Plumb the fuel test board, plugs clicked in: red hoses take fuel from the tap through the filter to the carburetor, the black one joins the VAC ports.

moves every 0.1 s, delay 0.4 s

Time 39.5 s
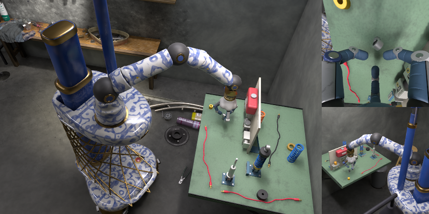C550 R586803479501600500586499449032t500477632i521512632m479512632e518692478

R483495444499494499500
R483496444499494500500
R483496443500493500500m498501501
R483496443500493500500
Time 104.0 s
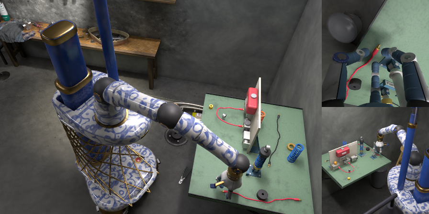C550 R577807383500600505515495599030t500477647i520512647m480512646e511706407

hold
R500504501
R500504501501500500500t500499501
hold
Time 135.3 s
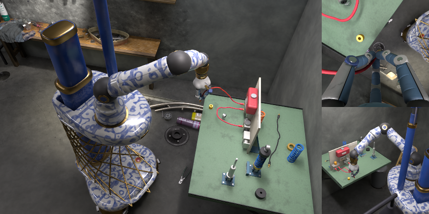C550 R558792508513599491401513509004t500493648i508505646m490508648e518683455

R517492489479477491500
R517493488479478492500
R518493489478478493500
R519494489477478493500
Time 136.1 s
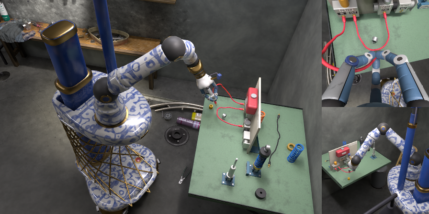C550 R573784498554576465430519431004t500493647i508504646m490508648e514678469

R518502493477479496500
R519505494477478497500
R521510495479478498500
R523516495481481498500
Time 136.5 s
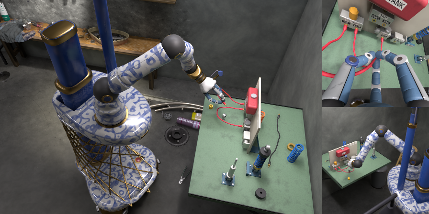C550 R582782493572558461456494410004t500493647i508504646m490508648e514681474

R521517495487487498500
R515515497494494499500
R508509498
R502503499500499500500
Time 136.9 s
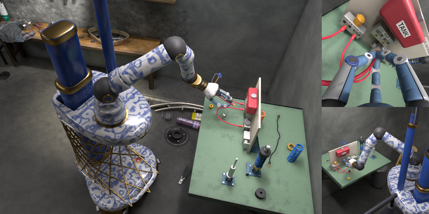C550 R591784491586542470485465408004t500493647i508504646m490508648e516686477

Rt500508495i493497496m509492494
Rt500509495i492496495m510492493
Rt500510495i491495495m511491493
R504499500500498498500t500511494i490495494m512491492
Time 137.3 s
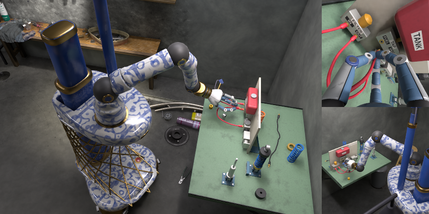C550 R598791489589537476496453412003t500493647i508504646m490508648e519693478

R509499499499495495500t500512494i489494494m513490492
R510500499499494494500i488494493m514489491
R509500499499495495500t500513493i487493492m515488490
R505500499499497497500t500514492i486493491m516488489
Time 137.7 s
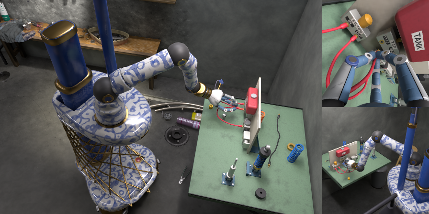C550 R598790489590537476496453412003t500493647i508504645m490508647e519693478

R502500500i485492491m517487489
Rt500515491i485491489m518487487
Rt500516491i484491489m519486487
R499500500500500499500t500517490i483490488m520485486
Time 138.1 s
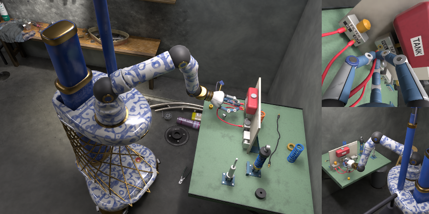C550 R602790489594530482499452412002t500494647i507504645m490509647e521696477

R499499500500500495500i482490487m521485485
R500499500499499492500t500518489i481490486m522484484
R500499500499499494500t500519488i480490485m523484483
Rt500520488i479489485m524483482
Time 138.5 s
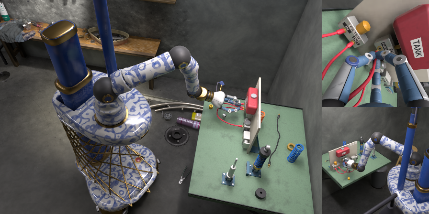C550 R603790489594529483499452412002t500494647i507503645m490509647e521697477

Rt500520487i479489484m525483481
Rt500521487i478488483m526482480
Rt500522486i477488482m527482479
R501498500t500523485i476487481m527481478
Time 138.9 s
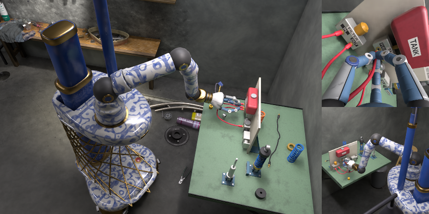C550 R603790489596521484496451413002t500494647i507503645m490509647e522700478

R503497499i475487480m528481477
R504498499t500524484i474486479m529480476
R504499499t500525483i474486478m530480475
R503500499i473485477m530479474
R503501499
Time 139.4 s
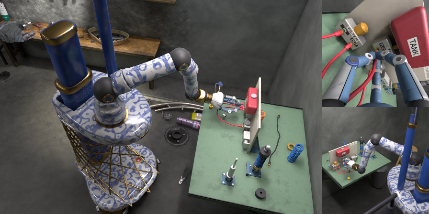C550 R603789489596521484496451413001t500494647i507503645m490509647e521700478

hold
hold
hold
R502502499
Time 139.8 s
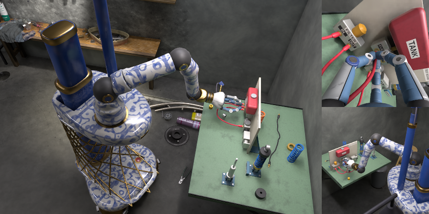C550 R604789489596521484496451413001t500494647i506503645m490509647e522700478

R502504498
R503504498
R504504498500501500500
R508503497
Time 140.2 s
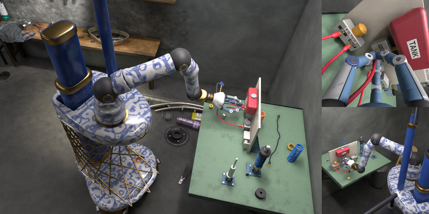C550 R604789489596521484496451413001t500494647i507503645m490509647e522700478

R510503496
R509502496
R507502497
hold
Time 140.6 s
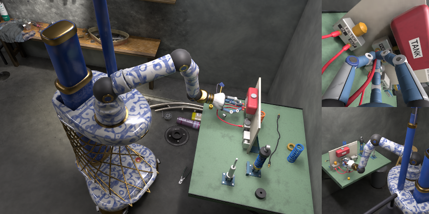C550 R605790488596521483495451413001t500494647i507503645m490509647e522702478

hold
hold
hold
hold
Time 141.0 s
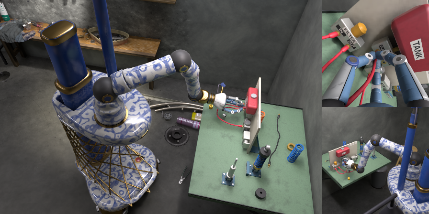C550 R606790488596520483495451413001t500494647i507503645m491509647e522702478

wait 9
R508503496
R509504496
R503503498
R497501499
R497501500
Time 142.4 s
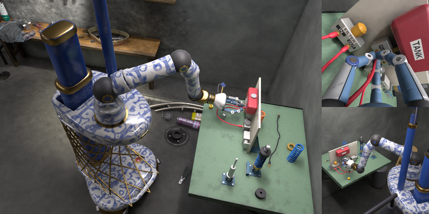C550 R606790488596520483495451413001t500495646i507503645m491509647e522702478

R498501500
hold
hold
Rt500522485i475487480m527481477
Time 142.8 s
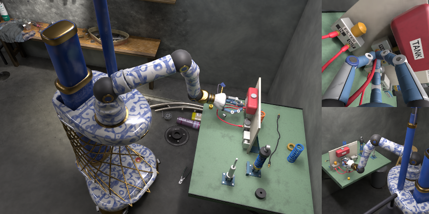C550 R606790488596520483495451413001t500494647i507503645m491509647e522702478

R500502499t500508493i488495491m515488489
Rt500492499i504504500m498498498
R500501500t500486500i510508502m492501500
Rt500486500i511509502m491503500
Rt500491501i510508502m491503500
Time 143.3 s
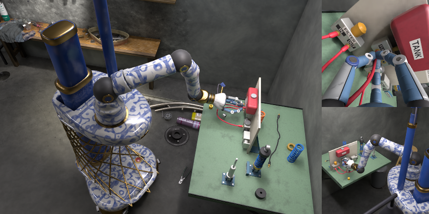C550 R606790488596520483495451413002t500494647i507502645m490509647e522702478

R500500500i504502500m497502500
hold
R499499500t500498500i502500500m499501500
R494493501
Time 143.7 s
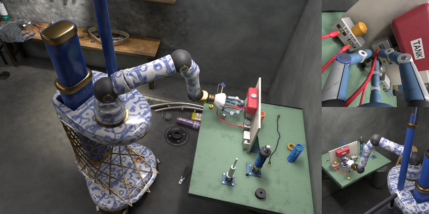C550 R606790488596521483495451413024t500480646i517510646m483510646e522702478

R488484501500499501500
R480470500502497505500
R476459498504495509500
R477454494504493514500
R481455491505491518500
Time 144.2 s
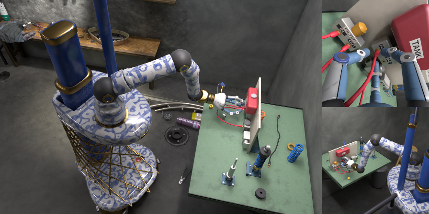C550 R605789488596521483495451413028t500478646i519511646m481511646e522700478

R484457489505491519500
R485459489503491519500
R486461489502492518500
R487463490502492518500
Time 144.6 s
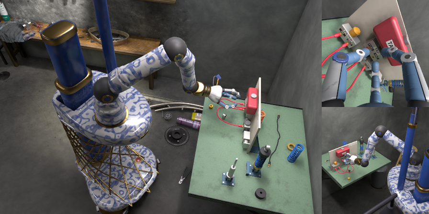C550 R595772488593537493511456411030t500477646i520511647m480511646e509671467

R488464491501493518500
R488464491500493517500
R489465493500493516500
R490467493499494515500
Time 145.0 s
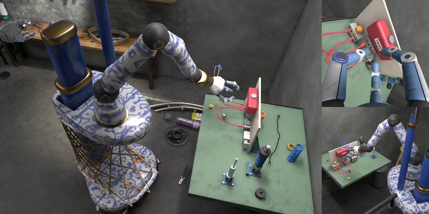C550 R589756484580559507533466412030t500477646i520511647m480511646e490652459

R492475494499495511500
R495483495499497508500
R498492497
hold
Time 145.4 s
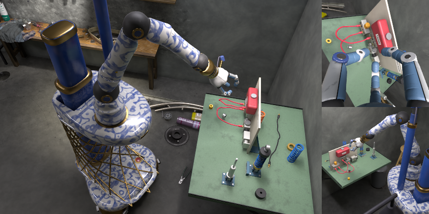C550 R583741481563576515549477416030t500477646i520511647m480511646e477646465

hold
hold
B504499500
B510497500
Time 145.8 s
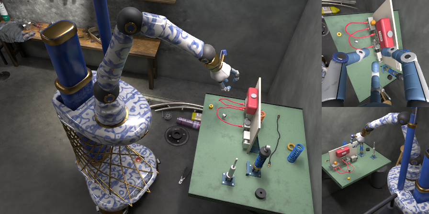C550 R581736480555582517554481418030t500477646i520511647m480511646e475645465

B517495500
B524494500
B530492500
R501500499 B535491501
B540489501
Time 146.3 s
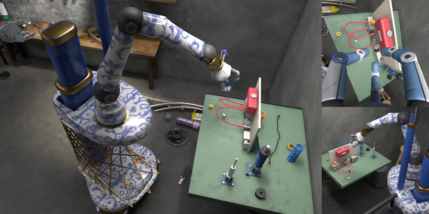C550 R582736479555582517554480418030t500477646i520511647m480511646e476645464

B543488500
B545487500
B547488500
B547488501
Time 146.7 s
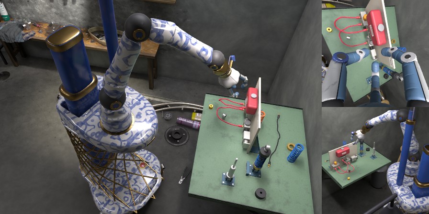C550 R590736469555582517554480418030t500477646i520511647m480511646e484645454

B545488501
B543488501
B540489500
B536490500
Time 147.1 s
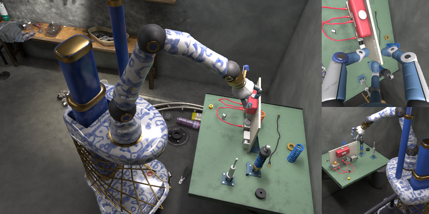C550 R604736451555582517554480418030t500477646i520511647m480511646e499645434

B531491500
B524493500
B518495500
B511497500
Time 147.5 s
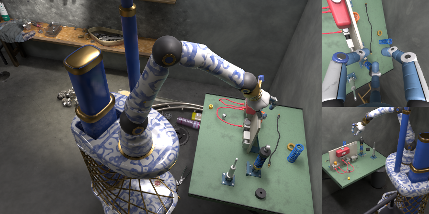C550 R615736436555582517555480418030t500477646i520511647m480511646e510645420

hold
hold
hold
hold
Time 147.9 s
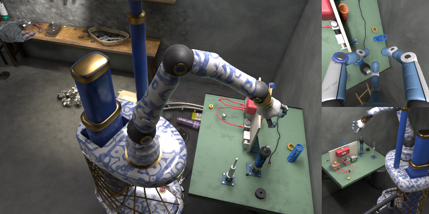C550 R621736429555582517555481418030t500477646i520511647m480511646e515645414

hold
R503503499500497503500
R507506498499494507500
R514512496497489513500
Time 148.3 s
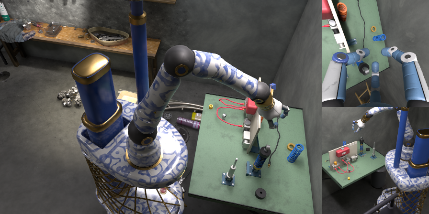C550 R622736428555582517555480419030t500477646i520511647m480511646e515645413

R519516495495485517500
R522519494493483519500
R523519494491483519500
R522519495488483517500
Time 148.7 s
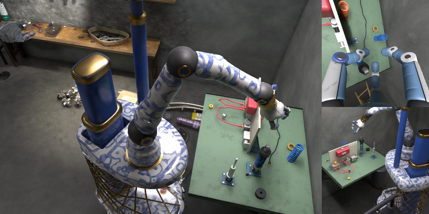C550 R624738427548586519561484422030t500477646i520511647m480511646e523649413

R522520495486483515500
R520525496485484512500
R517532496485486509500
R510545497489490505500
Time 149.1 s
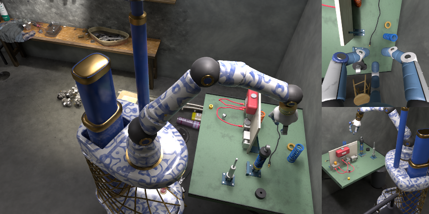C550 R631745426521596519579495439030t500477646i520511647m480511646e540660414

R505558496493493502500
R501563495496496501500
R498563496497498500500
R497562496
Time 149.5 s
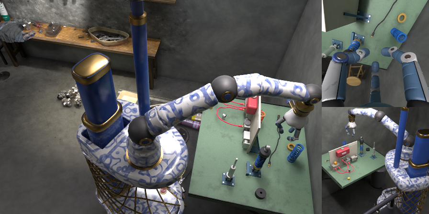C550 R639759422498600498592501462030t500477646i520511647m480511646e560688419

R496558496499499499500
R497543497
R498527498
R499513499
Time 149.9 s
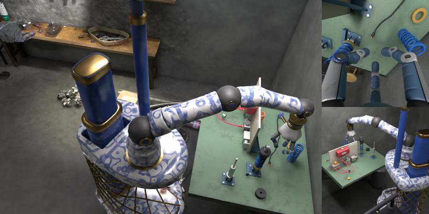C550 R639787420496600492594501466030t500477646i520511647m480511646e564700420

hold
hold
hold
hold
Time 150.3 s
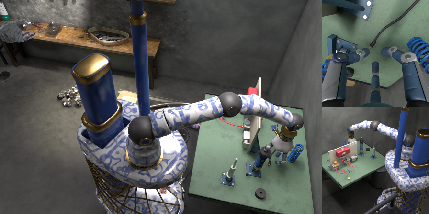C550 R637803419497600491594500467030t500477646i520511647m480511646e565707421

R499502499501500500500
R498506498502501500500
R496512497503503499500
R495517497503504499500
R496518498503503499500
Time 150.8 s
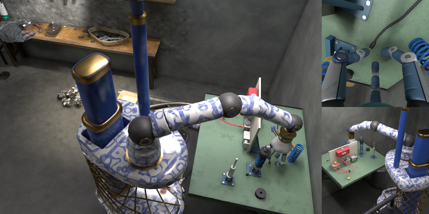C550 R637804419497600492594500467030t500477646i520511647m480511646e565707420

R498518499
R500514500
R500508500
R499504500
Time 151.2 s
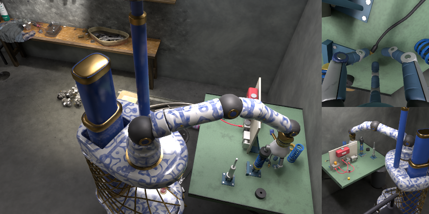C550 R636809418498600496593500463030t500477646i520511647m480511646e566707419

R499504499i501501501
hold
Rt500499501
R499503499t500501500i499500501m502499500
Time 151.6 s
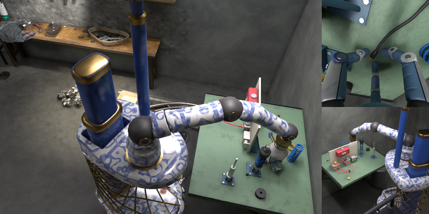C550 R636814418499600497593500462029t500477646i520511646m480511646e566710418

R499502499t500504500i497499501m503498500
R499501499
Rt500504500m504498500
R499502499t500504500i496498500m504498500
Rt500504500
Rt500504500i496498500m504498500
Rt500504500m504498500
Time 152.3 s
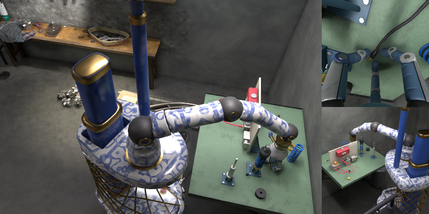C550 R636814418499600497593500462024t500481646i518510646m483510646e566710418

Rt500499500i497499500m504498500
Ri499500501m499500500
Rt500503499i497498499m504497498
Rt500507498i494497497m506495496
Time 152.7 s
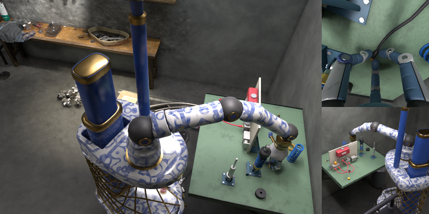C550 R636814418499600497593500462016t500485646i515508646m486508646e566710418

Rt500506498m507496496
R499501500t500505498i494497497
R500494500
R500484500m503496499
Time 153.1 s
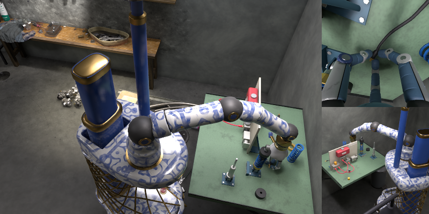C550 R636814418499600497593500462014t500485646i513507646m488507647e566710418

R500469500500501500500t500503499i498497499m499498501
R501457500t500504498i499497499e493473503
R501451500500501500500i501497500m499498500e492472504
R501449500500502500500t500504498i498498499m503497498
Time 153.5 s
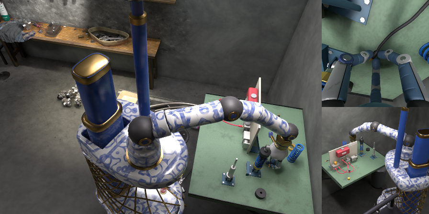C550 R636811418498600497593500462009t500486646i511507645m492507645e566708418

R500449499500503500500t500502500i497499499m504498498
R500450499500503501500t500498502i501502502m500501501
R500450498500504501500t500501502i499501502m501500502
R499449496500506500500i499500502
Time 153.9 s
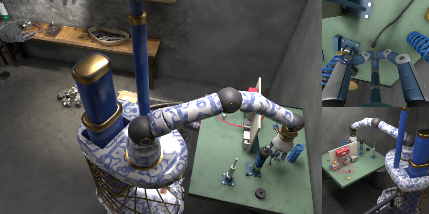C550 R636791418499600497592500461006t500490644i511505645m491505645e562695419

R496451495500510500500t500504501i497499501m503498501
R495452495500514500500t500505500i496498500m504498500
R496467497500512500500t500505500i496497500m504498500
R498487498t500502499i499499499m502499499
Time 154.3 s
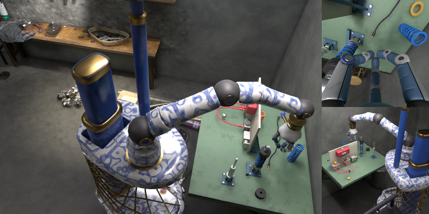C550 R636769417499600497589500455004t500490646i509506646m492505646e558685418

Rt500505498i494496497m506496497
R500501500t500506497m507495496
R500499500t500503499i497498499m504497498
R500499500t500485505i512507505m488506505
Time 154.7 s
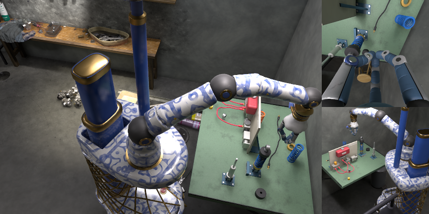C550 R635755416499600498582500442000t500493648i508505648m493504648e555679417

Rt500458507i535520506m465520506
Rt500437503i551529503m447530503
Rt500444496i550529496m447530496
Ri535520494
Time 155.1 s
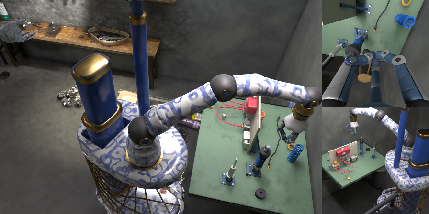C550 R635755416498600498582500442002t500491648i508505648m493504648e555680417

Rt500481494i520512494m480512493
hold
hold
Rt500498499i502501499
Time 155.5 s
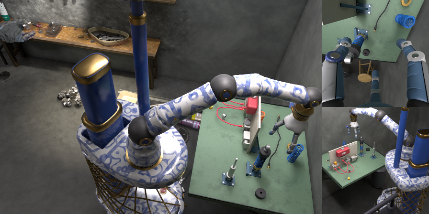C550 R635755416498600498582500442119t500430651i557533651m442533652e555680417

Rt500498499
Rt500506502i496497502m504497502
Ri496497502
Ri496497502m504497502
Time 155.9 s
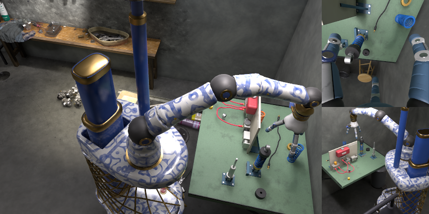C550 R635755416498600497582500443142t500417647i570541647m429541647e555680417

Rt500506502i495498502m504498502
Rt500506502i495498502m505498502
Rt500506502i495498502m505498502
Rt500506502i496497502m504497502
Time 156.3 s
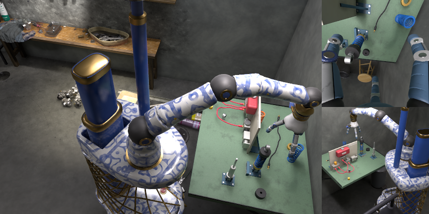C550 R635755416498600497582500443139t500422649i567539649m433539648e555680417

Rt500506501i496497501m504497501
Rt500506501i496497501m504497501
Rt500506501i495497501m505498501
Rt500506501i495498501m505498501
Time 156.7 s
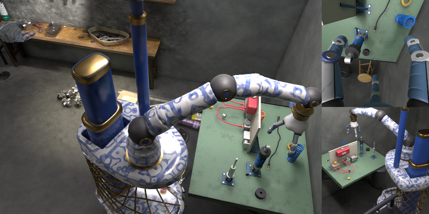C550 R635755416498600497582500443129t500428651i563537650m437537650e555680417

Rt500506501i495498501m505498501
R500501500t500491494i509505495m491505495
R500504501500499500500t500495494i506503495m495503495
R501508502500498500500t500501495i503502495m497501495
